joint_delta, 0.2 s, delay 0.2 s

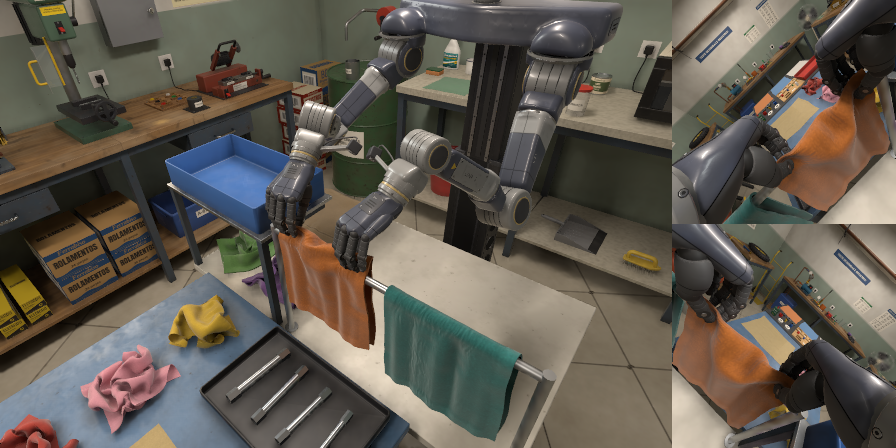R joints 12 59 -48 75 27 -68 21, 662 -30 356, 20 7 -98, 92 32 21, 3, tips 16 38 123, 21 58 125, 4 55 126, -12 52 121, -27 52 110. L joints 7 47 -20 83 13 -77 5, 653 122 356, 21 -4 -98, -96 19 -21, 3, tips 16 -39 123, 20 -58 124, 4 -55 125, -12 -52 121, -28 -54 109. Torso joints 722. Base. Camera 1056 517 845, -55 -59 -58, -71 71 -5

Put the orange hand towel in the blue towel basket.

R509487498525492496506497t501518492i499489496m501492496r500500500l500500500 L503485499523496501501497t502482492i500510496m501507497r500500500l500500500
